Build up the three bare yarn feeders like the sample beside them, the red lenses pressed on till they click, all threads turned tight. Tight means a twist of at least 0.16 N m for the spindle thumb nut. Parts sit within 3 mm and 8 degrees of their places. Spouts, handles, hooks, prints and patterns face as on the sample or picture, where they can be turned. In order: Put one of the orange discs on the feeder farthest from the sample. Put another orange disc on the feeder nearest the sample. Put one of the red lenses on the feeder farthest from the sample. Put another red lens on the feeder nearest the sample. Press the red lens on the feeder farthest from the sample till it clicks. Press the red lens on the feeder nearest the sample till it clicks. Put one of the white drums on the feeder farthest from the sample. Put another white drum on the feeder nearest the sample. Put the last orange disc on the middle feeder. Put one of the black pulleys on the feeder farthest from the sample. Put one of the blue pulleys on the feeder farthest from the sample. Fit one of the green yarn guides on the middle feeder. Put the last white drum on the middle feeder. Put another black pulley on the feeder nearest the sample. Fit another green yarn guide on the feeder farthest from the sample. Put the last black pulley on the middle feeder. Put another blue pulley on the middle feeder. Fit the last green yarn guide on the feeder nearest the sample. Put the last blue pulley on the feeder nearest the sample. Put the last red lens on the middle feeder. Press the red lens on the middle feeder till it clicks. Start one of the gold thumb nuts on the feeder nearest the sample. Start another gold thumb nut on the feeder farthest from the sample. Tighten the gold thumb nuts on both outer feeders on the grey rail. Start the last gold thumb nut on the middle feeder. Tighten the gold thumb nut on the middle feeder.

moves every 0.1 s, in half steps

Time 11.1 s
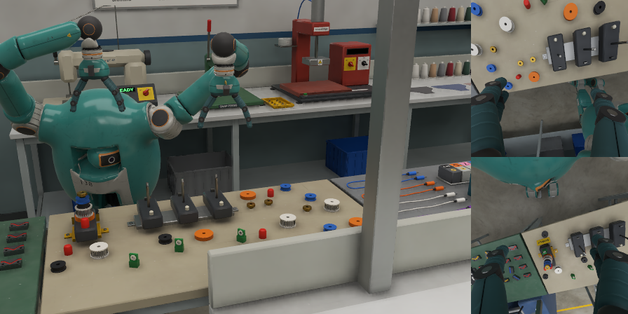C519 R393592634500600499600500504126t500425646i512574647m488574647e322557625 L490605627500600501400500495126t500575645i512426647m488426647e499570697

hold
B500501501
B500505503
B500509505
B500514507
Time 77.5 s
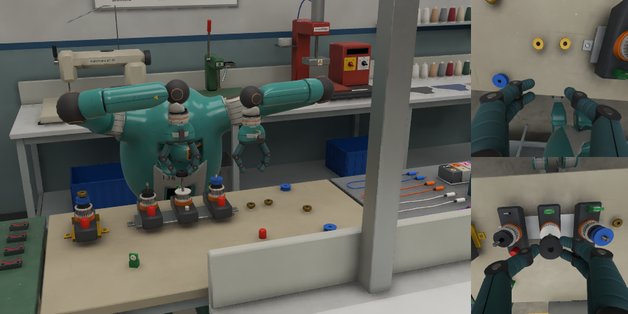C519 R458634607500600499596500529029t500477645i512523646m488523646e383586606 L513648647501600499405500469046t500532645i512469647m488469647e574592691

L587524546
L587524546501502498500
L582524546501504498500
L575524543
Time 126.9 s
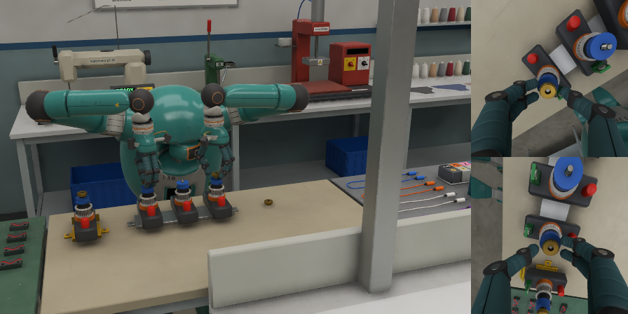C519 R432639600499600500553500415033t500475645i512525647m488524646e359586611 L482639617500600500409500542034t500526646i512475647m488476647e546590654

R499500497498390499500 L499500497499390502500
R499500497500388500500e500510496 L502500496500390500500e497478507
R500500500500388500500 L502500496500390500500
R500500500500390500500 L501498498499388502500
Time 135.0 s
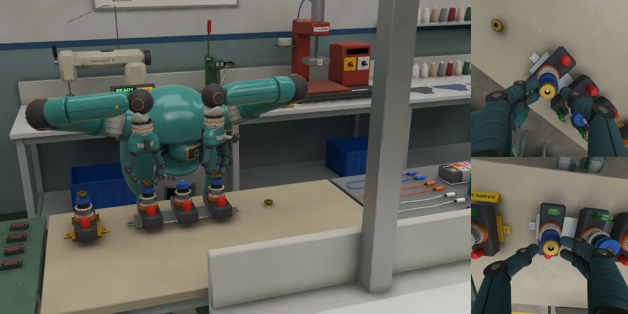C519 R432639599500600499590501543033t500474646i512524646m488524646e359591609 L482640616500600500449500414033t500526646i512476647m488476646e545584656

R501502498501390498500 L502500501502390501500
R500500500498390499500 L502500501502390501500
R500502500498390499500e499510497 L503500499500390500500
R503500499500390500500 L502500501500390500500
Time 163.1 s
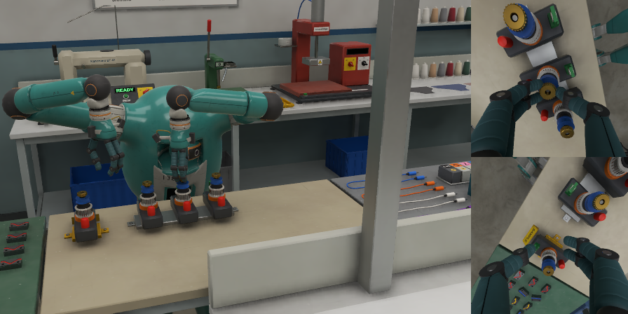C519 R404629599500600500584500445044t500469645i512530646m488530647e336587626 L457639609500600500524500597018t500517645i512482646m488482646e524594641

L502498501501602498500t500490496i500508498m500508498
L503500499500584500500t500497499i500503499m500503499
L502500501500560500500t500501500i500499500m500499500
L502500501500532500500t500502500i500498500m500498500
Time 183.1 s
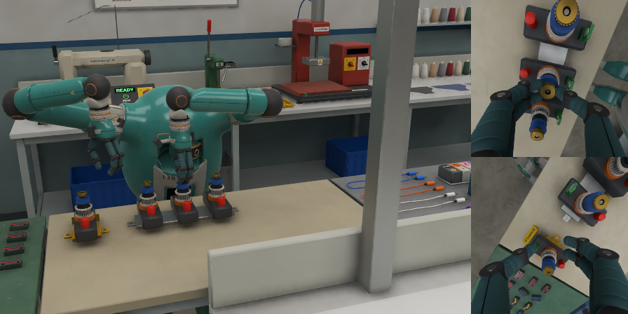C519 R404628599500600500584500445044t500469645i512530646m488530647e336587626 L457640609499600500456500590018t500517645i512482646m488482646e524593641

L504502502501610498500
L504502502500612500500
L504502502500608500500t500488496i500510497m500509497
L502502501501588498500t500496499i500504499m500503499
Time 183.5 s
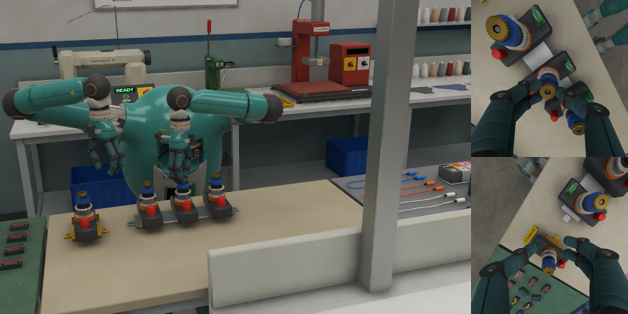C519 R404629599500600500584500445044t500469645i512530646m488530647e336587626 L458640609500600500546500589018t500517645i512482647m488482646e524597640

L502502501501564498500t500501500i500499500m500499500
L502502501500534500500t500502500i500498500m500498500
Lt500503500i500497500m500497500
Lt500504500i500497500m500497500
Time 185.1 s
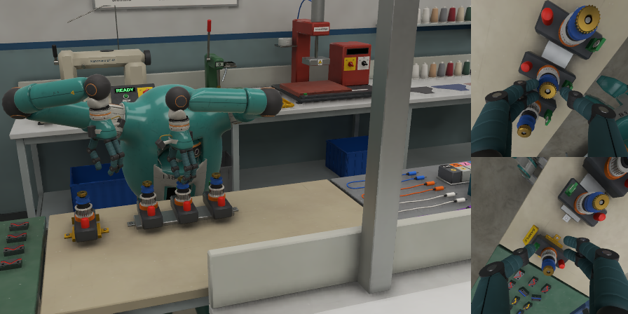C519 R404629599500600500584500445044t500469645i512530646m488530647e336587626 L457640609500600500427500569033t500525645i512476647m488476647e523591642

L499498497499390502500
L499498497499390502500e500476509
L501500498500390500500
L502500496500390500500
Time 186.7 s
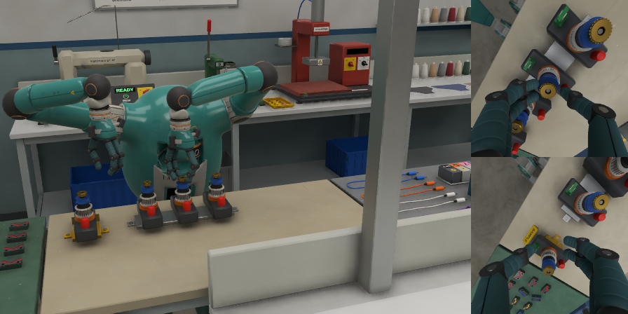C519 R404628599500600500584500445044t500469645i512530646m488530647e336587626 L458640608500600500585500447033t500525645i512476647m488476647e520572649

L499500502499394502500t500496500i500505500m500504500e486470515
L499500502499412502500t500490500i500506500m500510500
L499498502500438500500i500506500m500505500
L501500503500466500500t500496500i500506500m500505500
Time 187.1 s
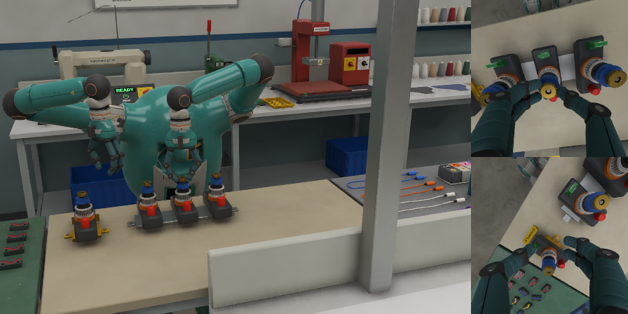C519 R404628599500600500584500445044t500469645i512530646m488530647e336587626 L458640609500600500600500510022t500519646i512480647m488481647e517567652

Li500502499m500502499
L500500500t500493497i500505498m500507498
Lt500487495i500509496m500512496
L500500500500508500500t500480491i500514494m500516494
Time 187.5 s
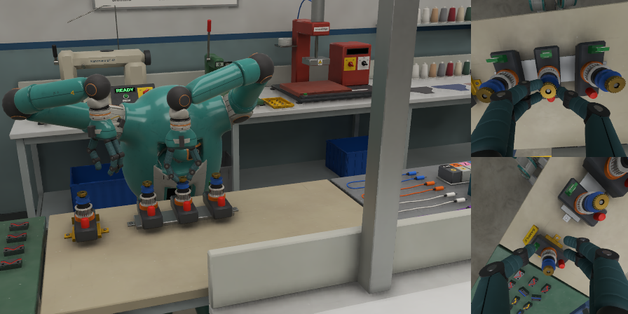C519 R404628599500600500584500445044t500469645i512530646m488530647e336587626 L458640609500600500599500515020t500519646i512482647m488482647e517567652

L500500500500546500500t500472485i500521491m500523490
L500500500501588498500t500471484i500523490m500524489
L499500497501606498500t500471484m500524489
L498498499501610498500
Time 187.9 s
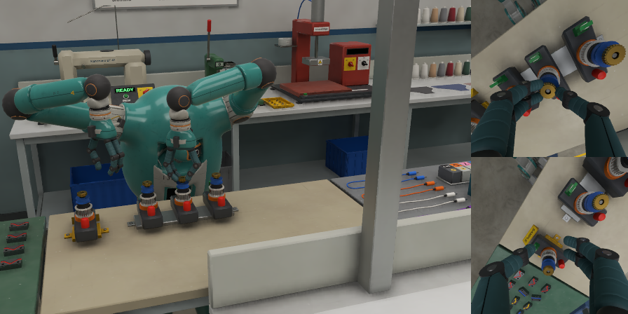C519 R404629599500600500584500445044t500469645i512530646m488530647e336587626 L458640608500600500592500461017t500517645i512483646m488483646e519571650

L498498499500610500500
L498500499500610500500
L498500499498610499500e506518492
L498500499498610499500
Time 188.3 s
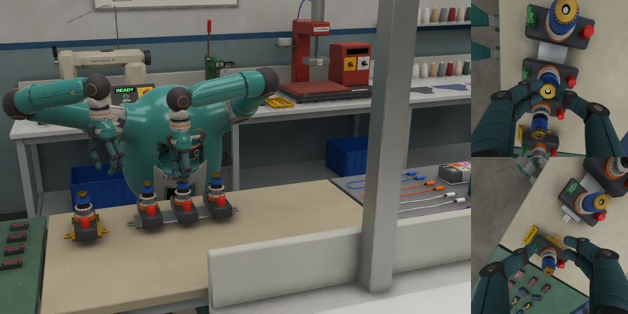C519 R404628599500600500584500445044t500469645i512530646m488530647e336587626 L458640608500600500533500405017t500517644i512483646m488483646e521577647

L498500499499610497500
L498500499501610498500
L499500502500608500500
L499500502498608499500
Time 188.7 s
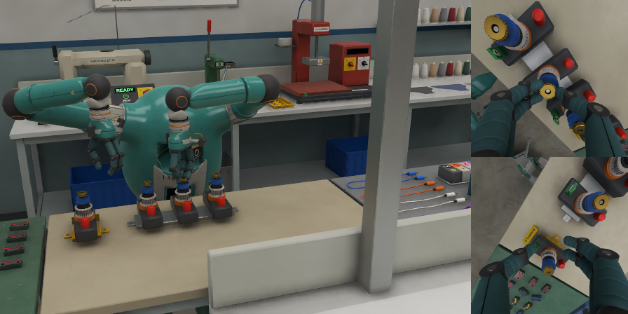C519 R404628599500600500584500445044t500469645i512530646m488530647e336587626 L457640608500600500453500412017t500517644i512483646m488483646e522582645

L499500502498612499500
L499500502500610500500e499514493
L499500502500610500500
L499500502500610500500
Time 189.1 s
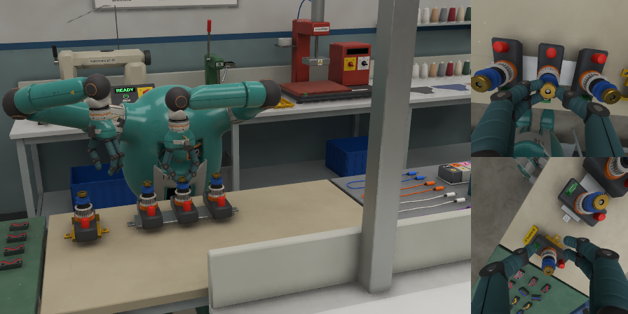C519 R404628599500600500584500445044t500469645i512530646m488530647e336587626 L457640609500600500403500476017t500517644i512483646m488483646e523586643

L499500502500612500500
L501500503500610500500
L501500503500610500500
L501500503500610500500
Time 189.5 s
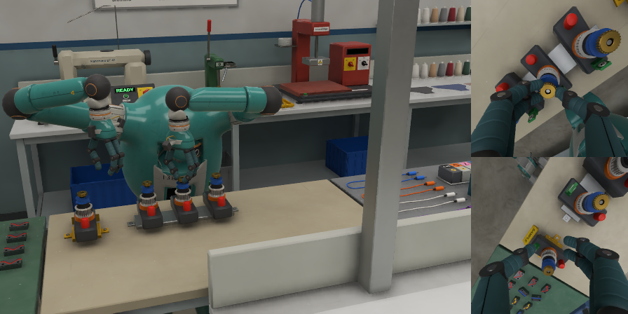C519 R404629599500600500584500445044t500469645i512530646m488530647e336587626 L457640609500600500417500556017t500517644i512483646m488483646e523591642

L501500503500610500500e505514498
L501500503500610500500
L502500501500610500500
L502500501500608500500
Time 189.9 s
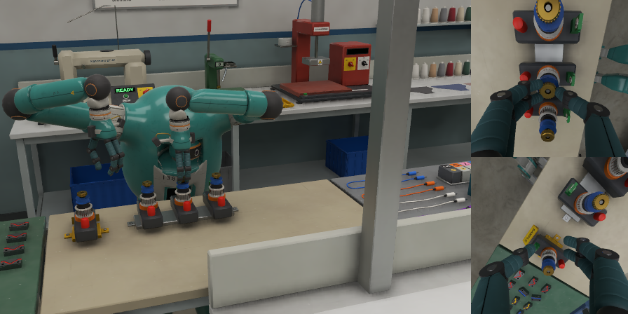C519 R404628599500600500584500445044t500469645i512530646m488530647e336587626 L457640609500600500486500599017t500517644i512482646m488484646e524594641

L502500501500588500500
L497500501500566500500i500526489m500521491
L494500504500534500500
L494500504i500528488m500516492
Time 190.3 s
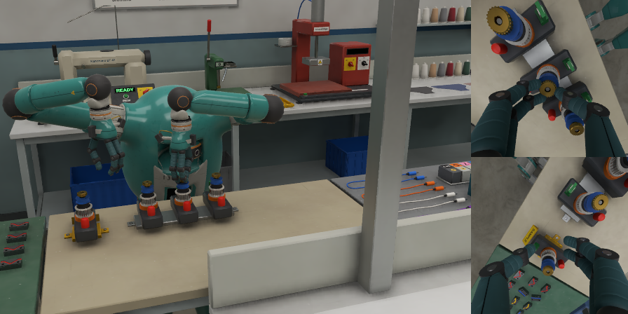C519 R404628599500600500584500445044t500469645i512530646m488530647e336587626 L459640609500600500532500595015t500516644i512480647m488488645e525596641

L492500503502504501500
L492500503
hold
hold
L492500503500498500500t500485494i500515495m500508497
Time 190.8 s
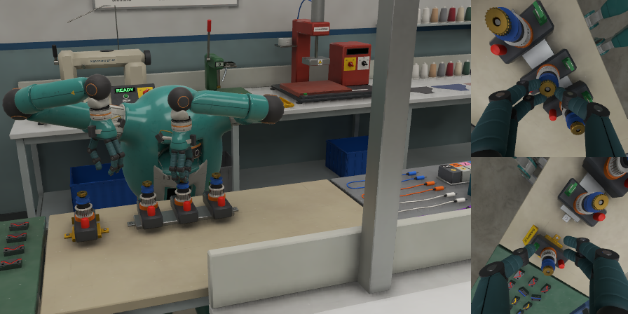C519 R404628599500600500584500445044t500469645i512530646m488530647e336587626 L459640609500600500534500594015t500516644i512480647m488488645e524597641

L492500503500494500500t500499500i500501500m500501500
L492500503500494500500t500501500i500499500m500499500
L492498503500496500500t500503500i500498500m500498500
L493482505t500503500i500497500m500497500
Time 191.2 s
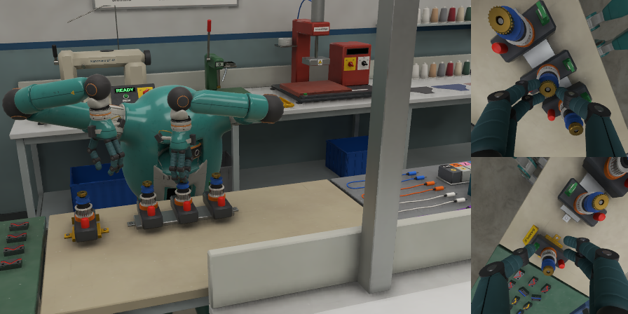C519 R404629599500600500584500445044t500469645i512530646m488530647e336587626 L458640609500600500530500595020t500519645i512478647m488485646e524596641

L496464509500496500500t500499499i500501500m500501499e497470507
L497456516500488500500t500507500i500493500m500491499e502456514
L502456523500476500500t500510500m500487500e507450519
L504468533500470500500t500510501m500487501e513458519
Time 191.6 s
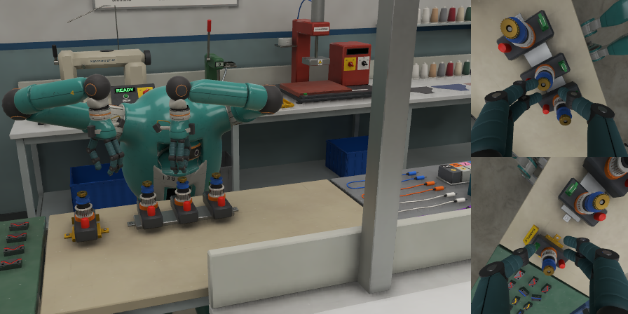C519 R404628599500600500584500445044t500469645i512530646m488530647e336587626 L458632612500600500522500598032t500524644i512473647m488478645e524588643

L505478540500468500500t500506501
L507492546502468501500t500503501
L506496547501468503500
L506498543500472500500
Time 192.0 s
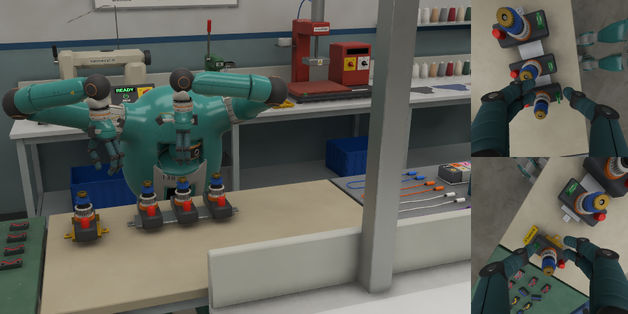C519 R404629599500600500584500445044t500469645i512530646m488530647e336587626 L459629622500600500497500600043t500530645i512470647m488471646e529584647

L504498533500478500500t500501500
L502500519502488501500
hold
L500500500
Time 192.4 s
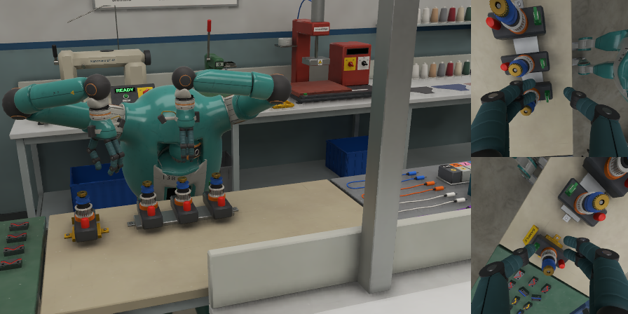C519 R404628599500600500584500445044t500469645i512530646m488530647e336587626 L460629627500600500487500599044t500531646i512470647m488471646e531583648

hold
hold
hold
hold
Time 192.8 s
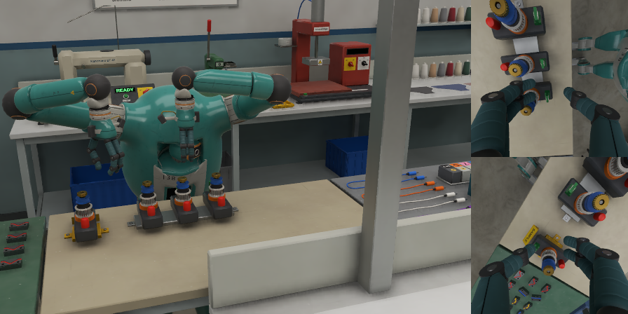C519 R404628599500600500584500445044t500469645i512530646m488530647e336587626 L460629627500600500487500599044t500531646i512470647m488471646e531583648

hold
hold
hold
hold
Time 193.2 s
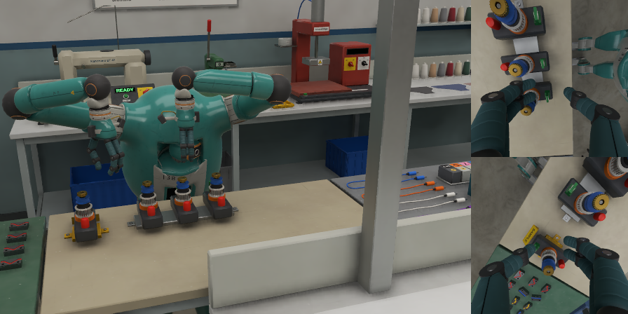C519 R404628599500600500584500445044t500469645i512530646m488530647e336587626 L460629627500600500487500599044t500531646i512470647m488471646e531583648

done
